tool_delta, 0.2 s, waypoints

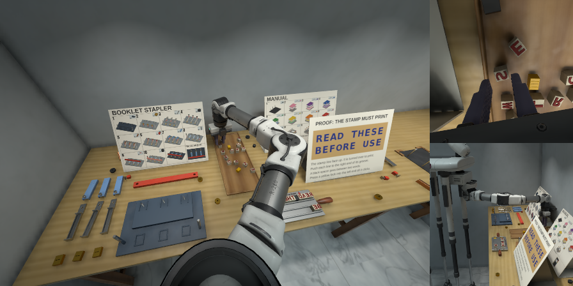R 28 566 607, 1 100 0, 94 -1 35, 28. Base. Camera 1418, 0 69 73, 100 0 0

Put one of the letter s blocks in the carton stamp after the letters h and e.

R500501510500500499500 B500500500
